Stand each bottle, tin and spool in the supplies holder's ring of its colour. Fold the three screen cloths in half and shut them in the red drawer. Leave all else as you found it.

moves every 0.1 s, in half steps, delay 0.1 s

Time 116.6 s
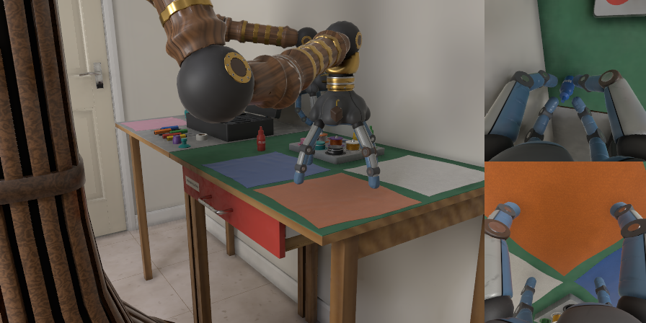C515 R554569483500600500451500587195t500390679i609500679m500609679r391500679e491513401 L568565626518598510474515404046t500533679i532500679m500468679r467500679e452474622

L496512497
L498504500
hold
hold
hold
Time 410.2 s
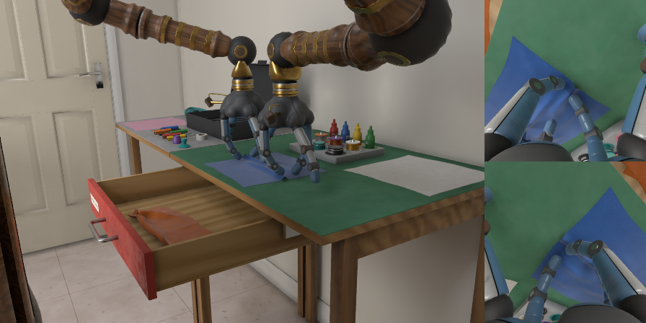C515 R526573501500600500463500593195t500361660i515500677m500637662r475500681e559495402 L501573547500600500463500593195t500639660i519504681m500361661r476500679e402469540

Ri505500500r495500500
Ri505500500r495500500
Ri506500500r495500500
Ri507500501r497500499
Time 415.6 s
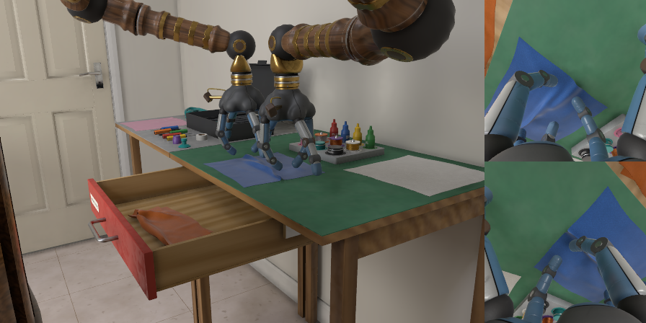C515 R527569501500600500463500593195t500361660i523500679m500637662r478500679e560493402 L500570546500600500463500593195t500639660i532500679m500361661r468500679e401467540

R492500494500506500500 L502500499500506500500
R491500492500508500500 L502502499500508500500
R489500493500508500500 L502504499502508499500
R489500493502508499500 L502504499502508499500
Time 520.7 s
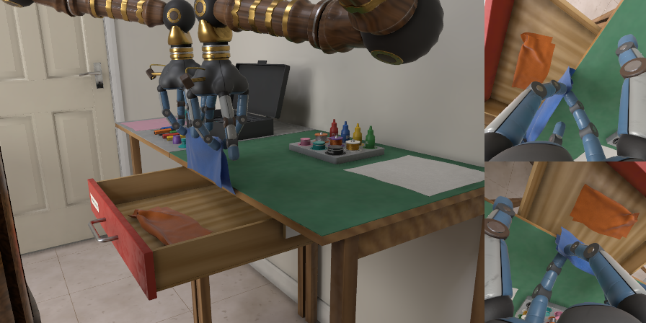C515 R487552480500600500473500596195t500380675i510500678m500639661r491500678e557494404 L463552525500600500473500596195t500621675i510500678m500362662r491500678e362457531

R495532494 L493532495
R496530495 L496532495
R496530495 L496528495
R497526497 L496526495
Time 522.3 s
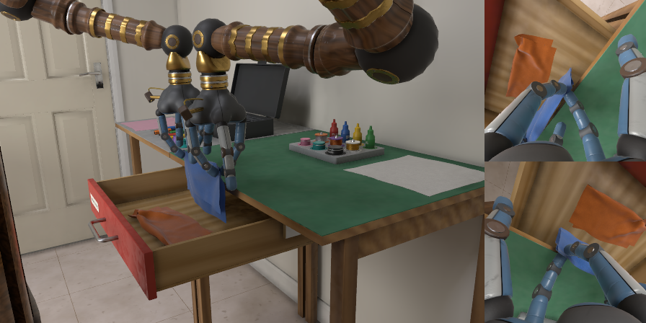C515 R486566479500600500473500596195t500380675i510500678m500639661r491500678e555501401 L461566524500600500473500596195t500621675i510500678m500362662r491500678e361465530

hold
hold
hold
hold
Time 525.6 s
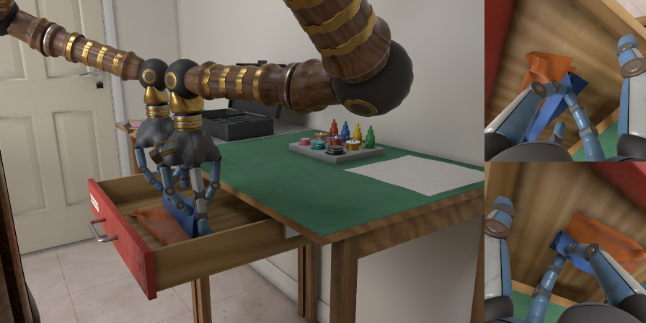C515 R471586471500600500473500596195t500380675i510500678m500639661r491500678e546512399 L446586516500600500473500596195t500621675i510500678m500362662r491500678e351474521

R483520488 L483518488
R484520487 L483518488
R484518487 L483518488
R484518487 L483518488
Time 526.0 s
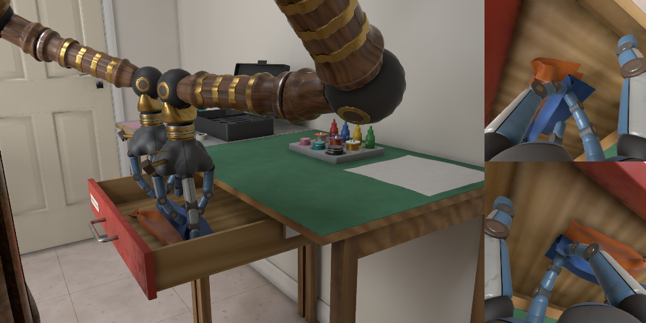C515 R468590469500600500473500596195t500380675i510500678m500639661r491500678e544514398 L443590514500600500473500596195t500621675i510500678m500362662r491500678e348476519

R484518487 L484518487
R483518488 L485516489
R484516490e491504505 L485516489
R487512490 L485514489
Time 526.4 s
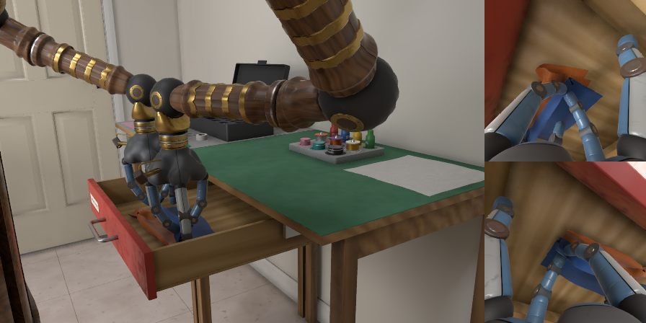C515 R464595467500600500473500596195t500380675i510500678m500639661r491500678e541517398 L439594512500600500473500596195t500621675i510500678m500362662r491500678e346478516

R490510490 L487510490
R490510490 L489508493
R491508492 L492506494
R493504495 L495504494
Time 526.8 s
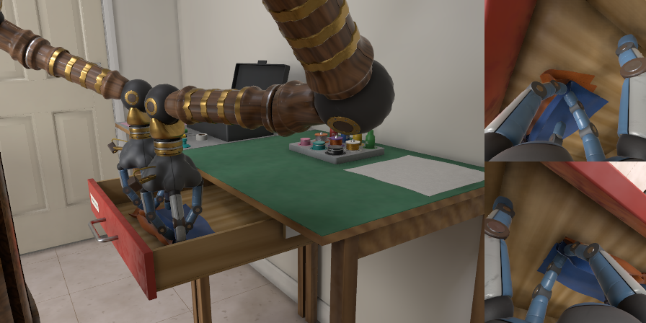C515 R461598465500600500473500596195t500380675i510500678m500639661r491500678e540518398 L436598511500600500473500596195t500621675i510500678m500362662r491500678e344479515

L496502495
R500500497
hold
hold
hold
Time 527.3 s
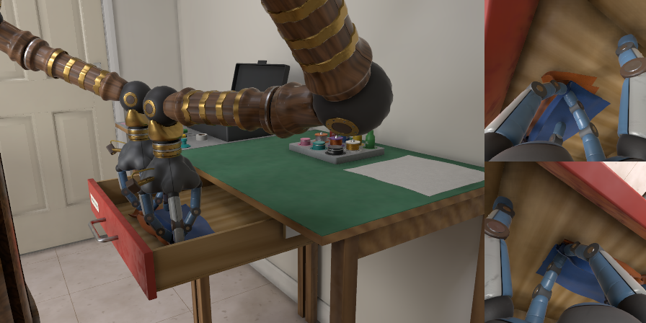C515 R461598465500600500473500596195t500380675i510500678m500639661r491500678e540518398 L436598510500600500473500596195t500621675i510500678m500362662r491500678e344479514

Li505500501
hold
Li505500501
Li505500500
Li505500500
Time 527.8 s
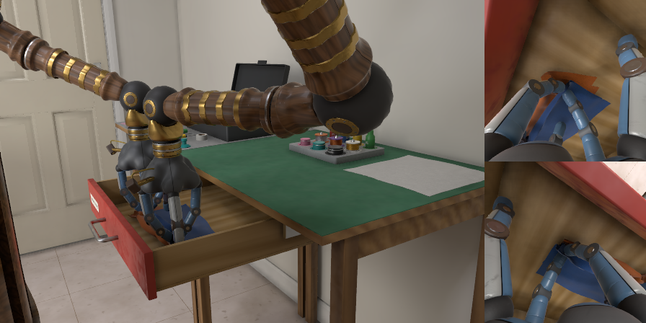C515 R461598465500600500473500596195t500380675i510500678m500639661r491500678e540518398 L436598510500600500473500596195t500621675i515500679m500362662r494500676e344479514

Li505500500
Li505500500
Li505500500
Li505500500
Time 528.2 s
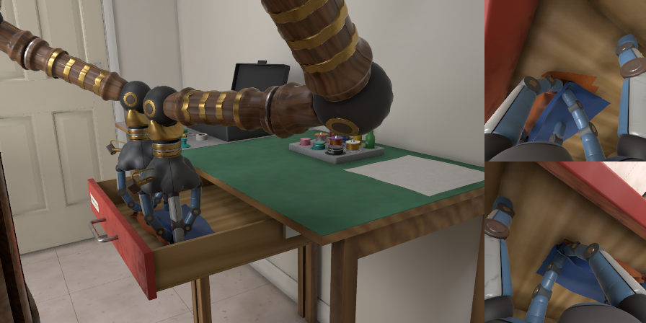C515 R461598465500600500473500596195t500380675i510500678m500639661r491500678e540518398 L436598510500600500473500596195t500621675i520500678m500362662r495500676e344479514

Li505500500
Li505500500
Li506500500
Li507500501
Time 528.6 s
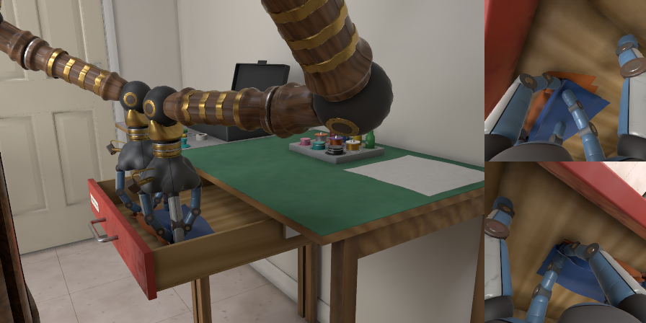C515 R461598465500600500473500596195t500380675i510500678m500639661r491500678e540518398 L436598510500600500473500596195t500621675i526500678m500362662r495500676e344479514

Ri505500501
hold
Ri505500501
Ri505500500
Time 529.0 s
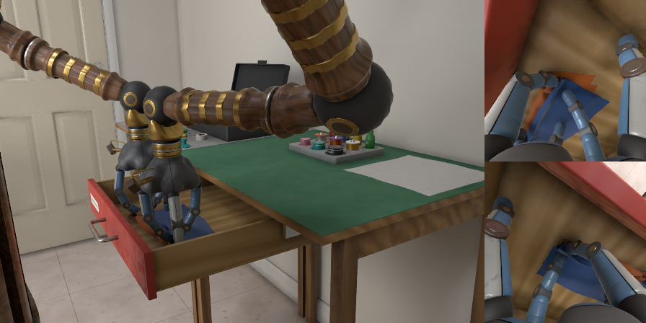C515 R461598465500600500473500596195t500380675i513500679m500639661r493500677e540518398 L436598510500600500473500596195t500621675i532500679m500362662r495500676e344479514

Ri505500500
Ri505500500
Ri505500500
Ri505500500
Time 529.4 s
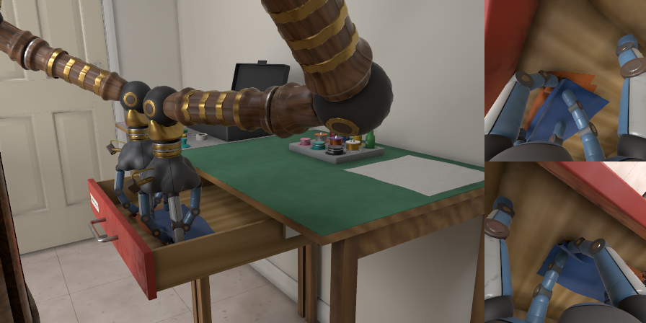C515 R461598465500600500473500596195t500380675i519500679m500639661r495500676e540518398 L436598510500600500473500596195t500621675i532500679m500362662r495500676e344479514

Ri505500500
Ri505500500
Ri505500500
Ri506500500
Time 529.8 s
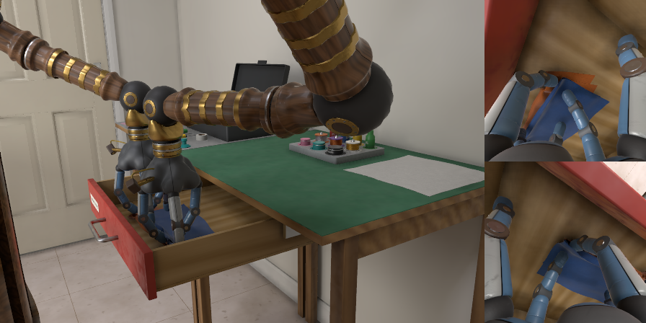C515 R461598465500600500473500596195t500380675i525500678m500639661r495500676e540518398 L436598510500600500473500596195t500621675i532500679m500362662r495500676e344479514

Ri506500501
hold
hold
R497498497 L497498497
R493498495i501500500 L496498495
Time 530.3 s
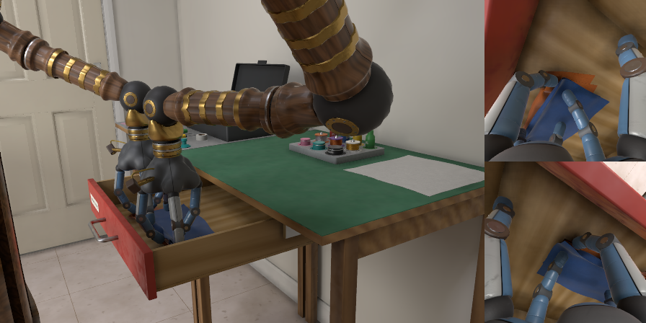C515 R461598465500600500473500596195t500380675i531500679m500639661r495500676e540518398 L436598510500600500473500596195t500621675i532500679m500362662r495500676e344479514

R491496492 L492496494
R488494492 L488494492
R487490490 L487490490
R487488490 L488486489
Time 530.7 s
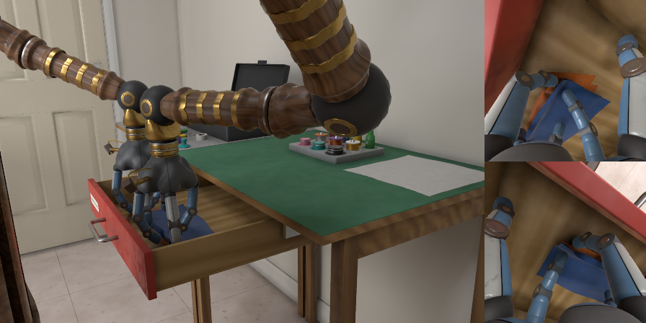C515 R459598464500600500473500596195t500380675i532500679m500639661r495500676e539519398 L434598510500600500473500596195t500621675i532500679m500362662r495500676e342478513

R491484492 L491482492
R496480495 L493480495
R499478498 L497478497
R499484498 L500484497
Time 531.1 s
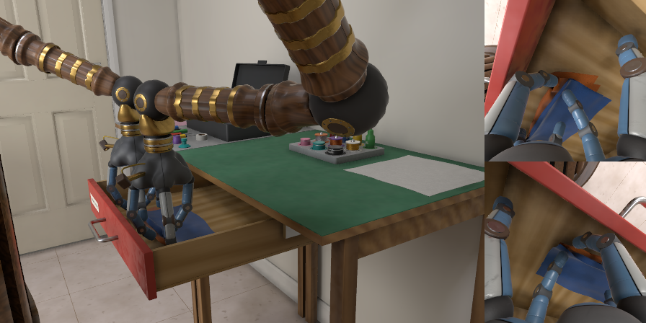C515 R457595463500600500473500596195t500380675i532500679m500639661r495500676e538519399 L432594508500600500473500596195t500621675i532500679m500362662r495500676e340475512

hold
hold
R503498500 L500494497
R507496502 L502490499
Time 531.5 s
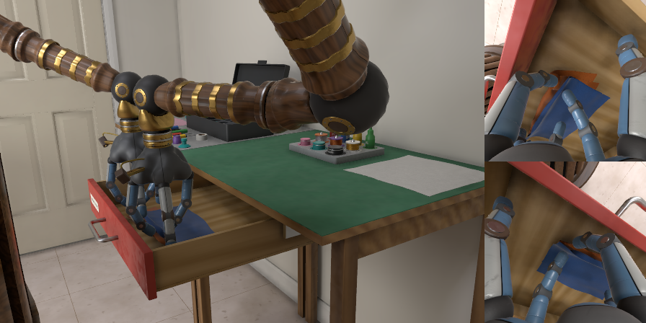C515 R457593463500600500473500596195t500380675i532500679m500639661r495500676e539518399 L432593508500600500473500596195t500621675i532500679m500362662r495500676e340474513

R511494504 L503482500
R516494507 L506476501
R523494509 L507470502
R526496512 L510468502
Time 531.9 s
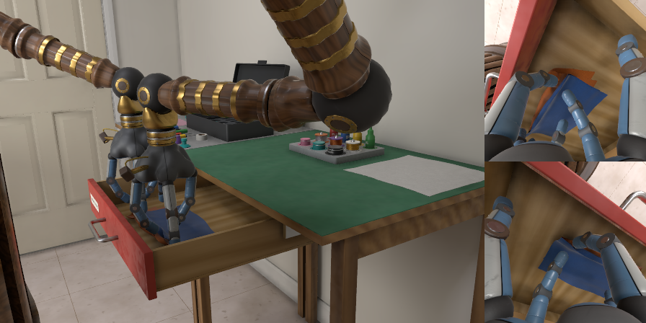C515 R459592465500600500473500596195t500380675i532500679m500639661r495500676e540518399 L433589509500600500473500596195t500621675i532500679m500362662r495500676e340472513

R527498514 L511468504
R530498514 L512468505
R531500516 L514470507
R531504516e511490501 L518470509
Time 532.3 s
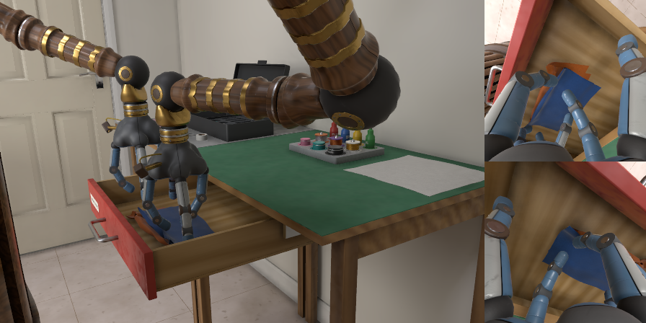C515 R465591468500600500473500596195t500380675i532500679m500639661r495500676e542516398 L435583510500600500473500596195t500621675i532500679m500362662r495500676e341468516

R530506514e510490502 L519470508
R523508512e506494501 L519472508
R516508507 L518474509
R510510502 L520476512
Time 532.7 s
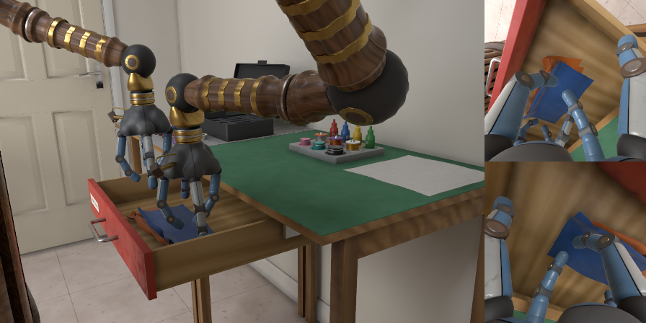C515 R472593472500600500473500596195t500380675i532500679m500639661r495500676e545515398 L439576512500600500473500596195t500621675i532500679m500362662r495500676e344465519

R506512501 L522478511
R504514502 L525478511
R504512502 L520482509
R502512499 L518486509
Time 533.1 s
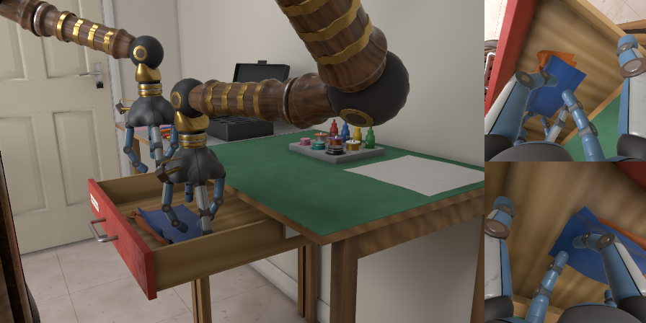C515 R474596473500600500473500596195t500380675i532500679m500639661r495500676e544515397 L444572515500600500473500596195t500621675i532500679m500362662r495500676e347463522

R500508497 L512490505
R500504497 L510492502
R500502497
hold
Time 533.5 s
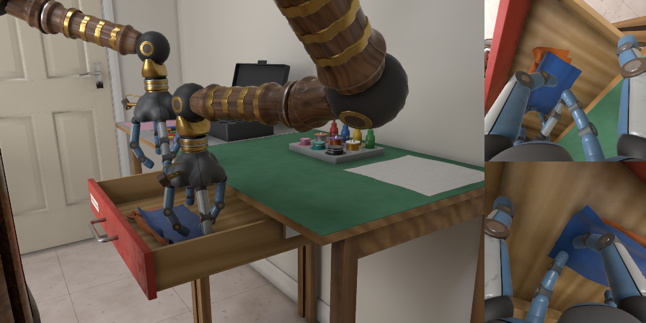C515 R474598473500600500473500596195t500380675i532500679m500639661r495500676e544516397 L447569517500600500473500596195t500621675i532500679m500362662r495500676e350462524

hold
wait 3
R500500497
hold
hold
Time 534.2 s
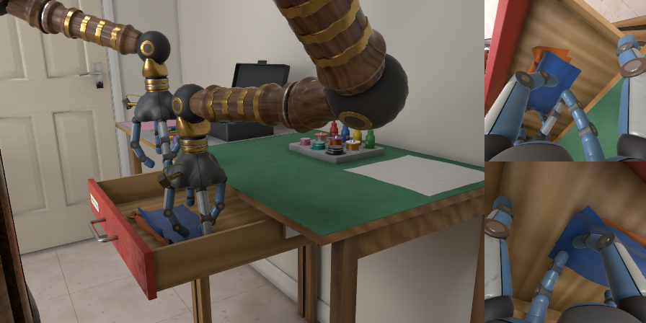C515 R474599473500600500473500596195t500380675i532500679m500639661r495500676e544516396 L447569517500600500473500596195t500621675i532500679m500362662r495500676e350462524

R499500498
hold
hold
R500498497
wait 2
R500500497
hold
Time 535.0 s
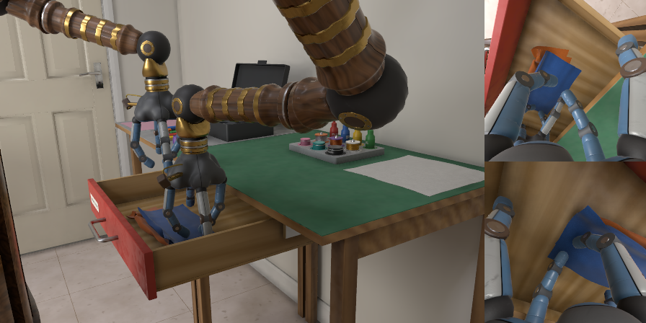C515 R474599473500600500473500596195t500380675i532500679m500639661r495500676e544516396 L447569517500600500473500596195t500621675i532500679m500362662r495500676e350462524

R499500498
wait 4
R500500497
R500502497
hold
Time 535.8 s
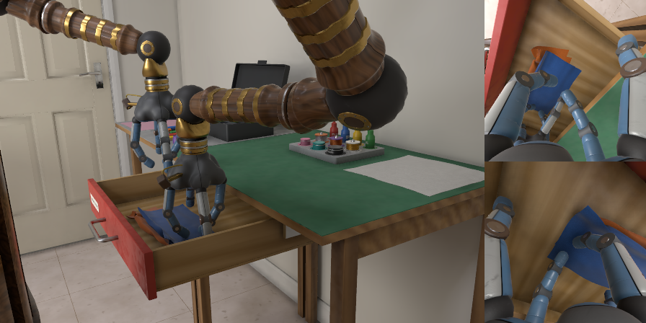C515 R474599473500600500473500596195t500380675i532500679m500639661r495500676e544516396 L447569517500600500473500596195t500621675i532500679m500362662r495500676e350462524

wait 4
R500500497
hold
hold
R499500498
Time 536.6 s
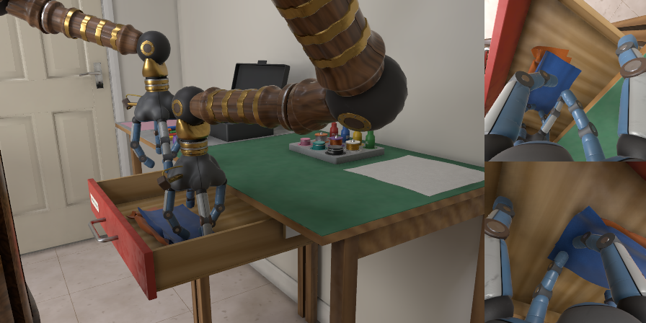C515 R474600473500600500473500596195t500380675i532500679m500639661r495500676e544517396 L447569517500600500473500596195t500621675i532500679m500362662r495500676e350462524

hold
hold
R500498497
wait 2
R500500497
hold
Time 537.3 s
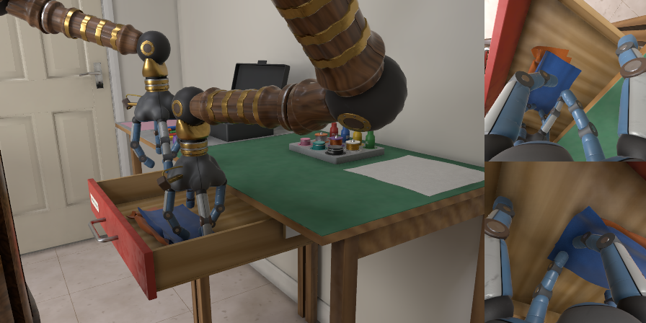C515 R474600473500600500473500596195t500380675i532500679m500639661r495500676e544517396 L447569517500600500473500596195t500621675i532500679m500362662r495500676e350462524

R499500498
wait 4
R500500497
R500502497
hold
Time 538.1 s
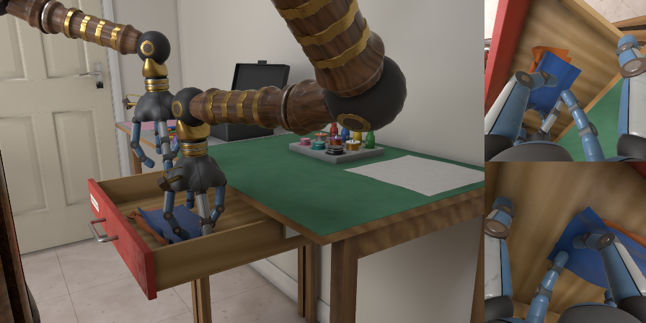C515 R474600473500600500473500596195t500380675i532500679m500639661r495500676e543517396 L447569517500600500473500596195t500621675i532500679m500362662r495500676e350462524

hold
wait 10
R496500495
R493500495
R492500494
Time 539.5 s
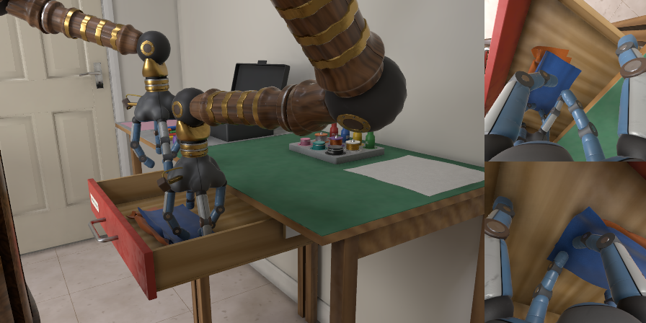C515 R474600473500600500473500596195t500380675i532500679m500639661r495500676e543517396 L447569517500600500473500596195t500621675i532500679m500362662r495500676e350462524

R492500494
R494500492
R495500494
R493500495
